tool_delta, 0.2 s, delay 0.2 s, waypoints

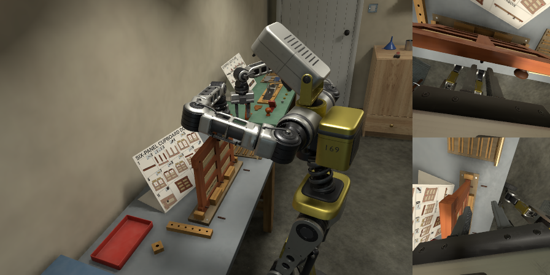R 126 630 1364, 0 100 0, 100 0 1, 41. L 10 623 1178, 0 100 0, 40 0 92, 20. Base. Camera 947, -4 48 88, 100 9 0

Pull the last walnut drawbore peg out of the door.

R521473459500500531504 L500499500500500500500 B499500500
